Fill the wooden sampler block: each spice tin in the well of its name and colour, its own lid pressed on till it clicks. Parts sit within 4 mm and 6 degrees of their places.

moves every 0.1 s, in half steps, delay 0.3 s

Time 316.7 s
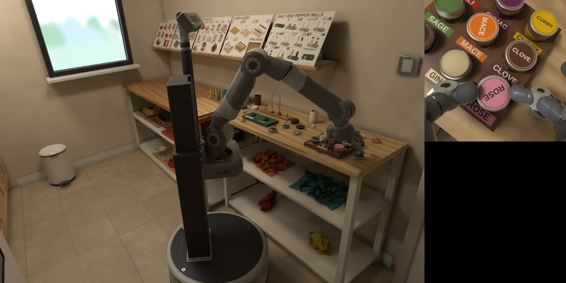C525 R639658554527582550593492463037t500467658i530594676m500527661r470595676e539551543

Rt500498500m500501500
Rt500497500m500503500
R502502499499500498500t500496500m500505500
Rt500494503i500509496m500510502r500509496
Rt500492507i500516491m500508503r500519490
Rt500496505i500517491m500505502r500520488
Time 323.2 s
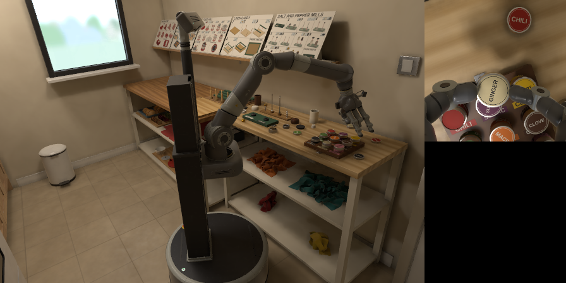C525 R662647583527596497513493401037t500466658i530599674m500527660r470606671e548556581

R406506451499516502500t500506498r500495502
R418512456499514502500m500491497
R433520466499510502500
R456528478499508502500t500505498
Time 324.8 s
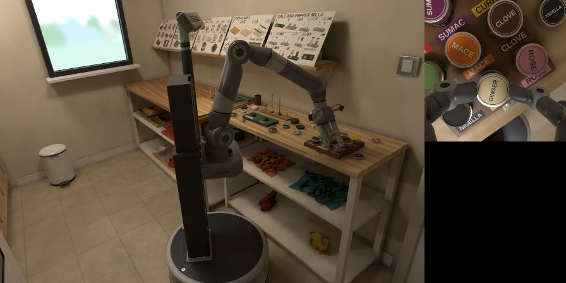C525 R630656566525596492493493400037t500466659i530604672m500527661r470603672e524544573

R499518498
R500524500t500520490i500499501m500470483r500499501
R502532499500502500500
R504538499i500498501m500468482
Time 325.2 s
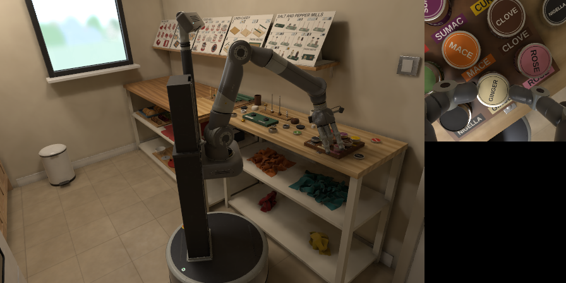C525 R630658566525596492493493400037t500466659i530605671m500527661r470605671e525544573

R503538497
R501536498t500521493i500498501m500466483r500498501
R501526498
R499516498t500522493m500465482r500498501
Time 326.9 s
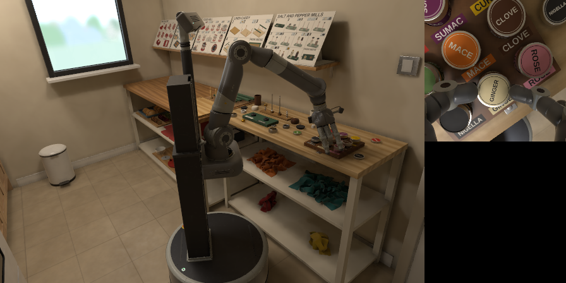C525 R630658566526596492492493401038t500466658i530601674m500528661r470601674e525544573

Rt500497502i500515490m500508503r500515490
Ri500516489m500504502r500516489
Rt500501500i500514490r500514490
Ri500510493r500510492
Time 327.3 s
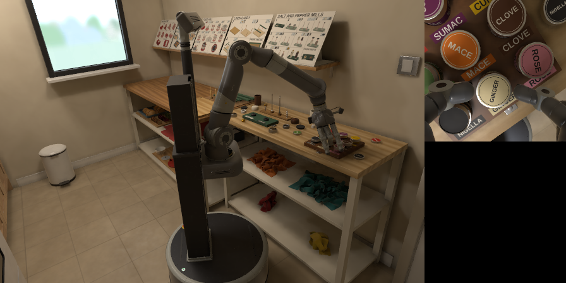C525 R630658566526596491492493401054t500460661i530609669m500537664r470609669e526544574

R499498498t500500501i500506495
R499496498
R500490500i500502498r500504496
R499482504
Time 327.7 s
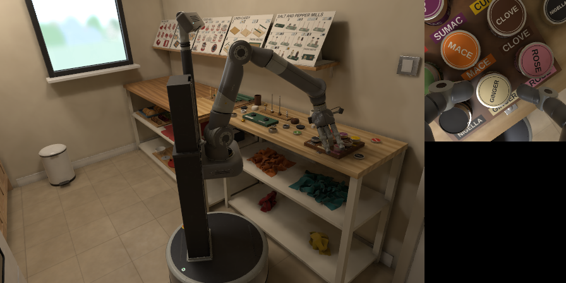C525 R630658566526596491492493401053t500461661i530623658m500538664r470623659e526544574

R494476514500498500500r500505496
R488474529i500503497
R480478550500498500500
R473486569500496500500r500501499
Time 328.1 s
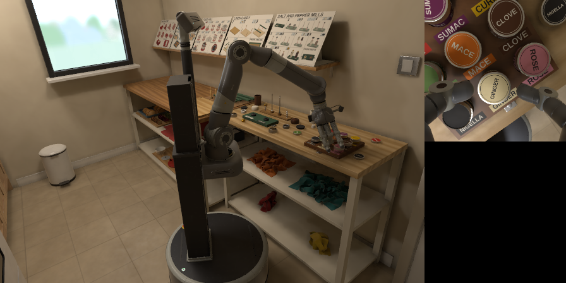C525 R630655567526596491493493401053t500461662i530623659m500538664r470621660e524544573

R466494586500494500500
R462498595501492502500
R461500600501492502500
R459502600500492500500
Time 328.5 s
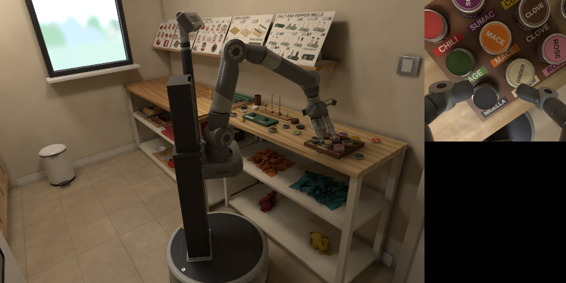C525 R624651582526596492496493400053t500461662i530622659m500537664r470625657e517542573

R459504600500492500500
R461506598501494502500
R467516583501494502500
R474528566
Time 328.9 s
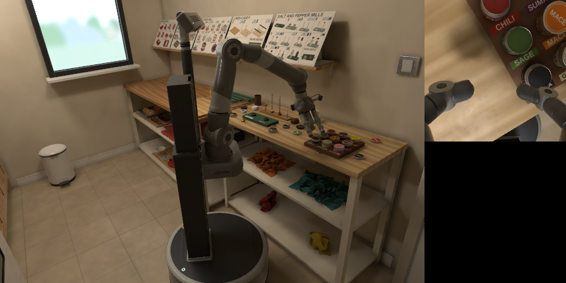C525 R615651604527596494502493400053t500461662i530622659m500537664r470625657e514542575

R485534540502496499500
R492532521
R496520507
hold
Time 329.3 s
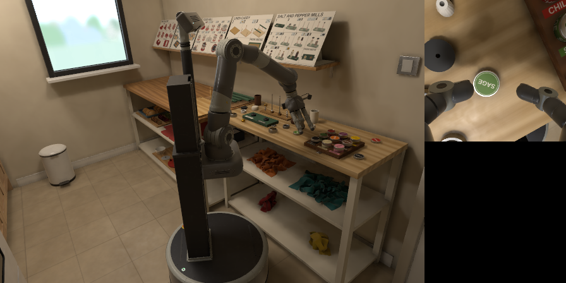C525 R609657619526596494505493400053t500461662i530622659m500537664r470625657e515543580

hold
hold
hold
R501510498
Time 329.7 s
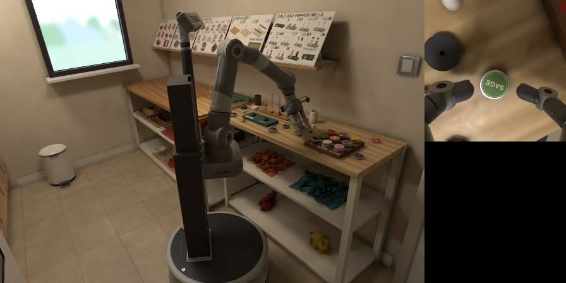C525 R608659620527596495506493400053t500461662i530622659m500537664r470625657e516543581

R501520498
R500526500
R500526500
R500522500
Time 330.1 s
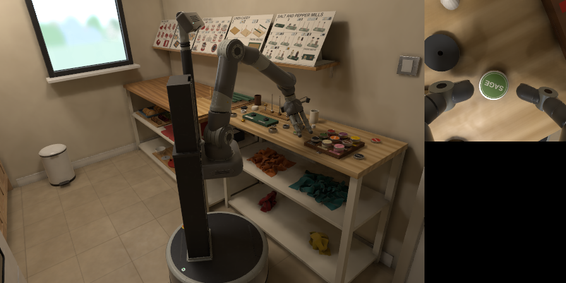C525 R609662620526596495506494400053t500461662i530622659m500537664r470625657e517543582

R500516500
R499508498
hold
R499504498498500501500
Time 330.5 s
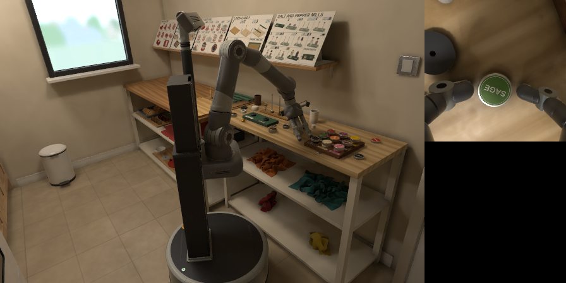C525 R609666620526596495506494400053t500461662i530622659m500537664r470625657e518544583

hold
hold
Rt500503498i500502498m500496496
Rt500512497m500488496
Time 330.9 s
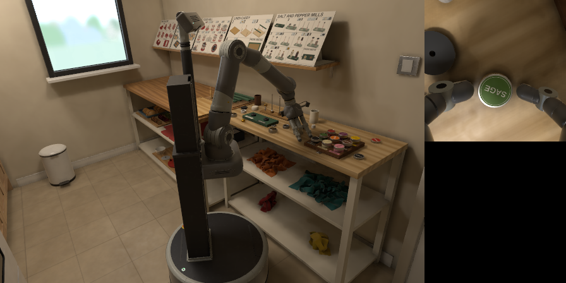C525 R609666620527596495506494400053t500461661i530622659m500537664r470625657e519544584

Rm500488497
Ri500503497
Rt500497501i500503497m500494497r500499501
Rt500495502i500502498r500497502
Ri500501499r500497503
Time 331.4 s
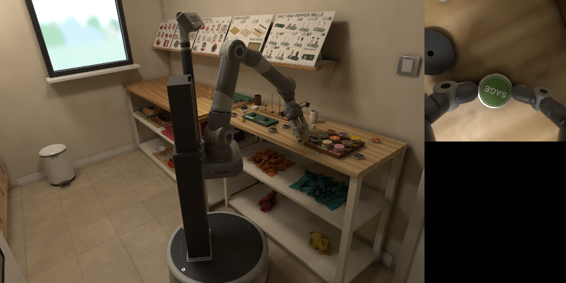C525 R609667620526596495506493400038t500469659i530621660m500530661r470625657e519544584

Rt500504497i500501499m500491498r500496503
R498502501t500506496i500501499r500495504
Rt500507496i500501499m500491498r500498502
Ri500501499m500490497
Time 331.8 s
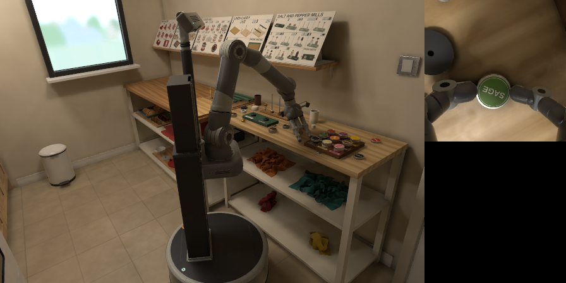C525 R609667620526596495506493400039t500465660i530620662m500527659r470622659e519544584

Ri500508493m500489496r500508493
R500502500r500509492
Rr500508493
hold
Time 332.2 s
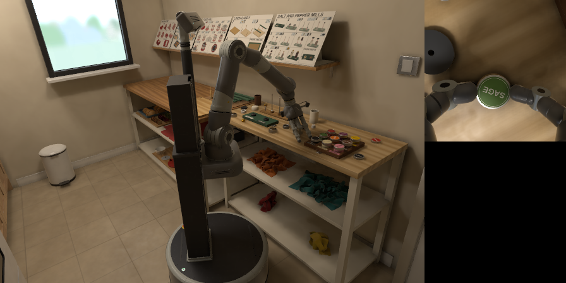C525 R608667620526596495506493400038t500466658i530617663m500528661r470617664e519544584

hold
Ri500501499
hold
hold
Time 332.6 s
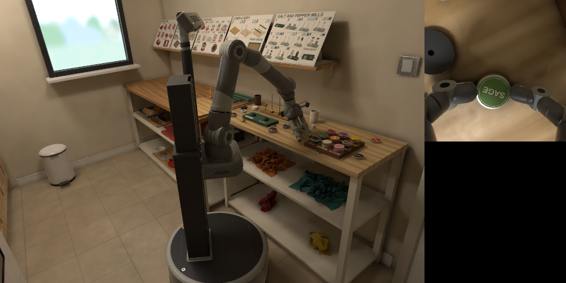C525 R608667620526596495506493400038t500466658i530626656m500528661r470625656e519544584

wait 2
R502492499
R502482499
R503468497
R504458493500502500500
R515450481500504500500
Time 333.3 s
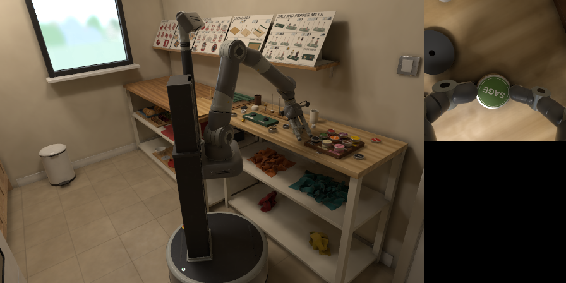C525 R609665620526596495506493400038t500466658i530626656m500527661r470626656e518544583

R530448468500506500500
R547458448500508500500
R559474432500508500500
R565488426500510500500
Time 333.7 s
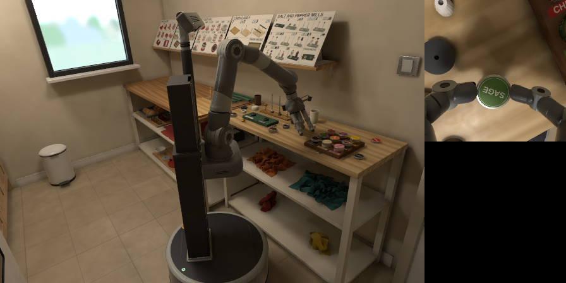C525 R611656617526596494504493400038t500466658i530626656m500527661r470626656e516543580

R563498426500510500500
R557504433500508500500
R549506441
R535512458500504500500
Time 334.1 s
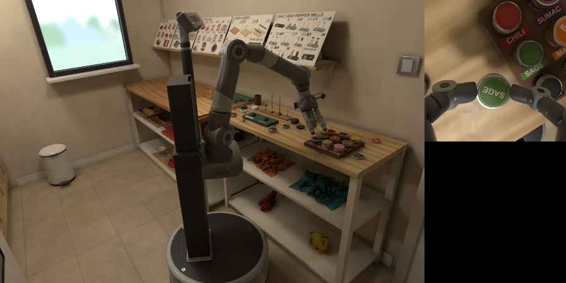C525 R624651602526596493497493400038t500466658i530626656m500527661r470626656e519543579

R522514475
R511510488
R503502497499500498500
hold
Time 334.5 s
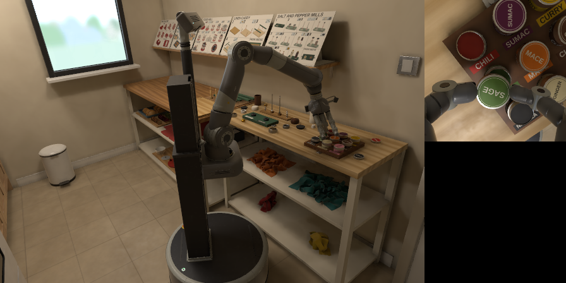C525 R634653590525597492493493400038t500466658i530626656m500527661r470626656e528546580

R498500501
R500502500
R501506498
R503512497
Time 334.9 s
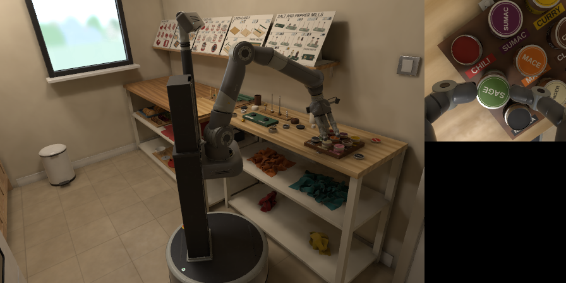C525 R634654590525596492493493400038t500466658i530626656m500527661r470626656e528546580

R503514497
R501512498
R500510500
R500510500
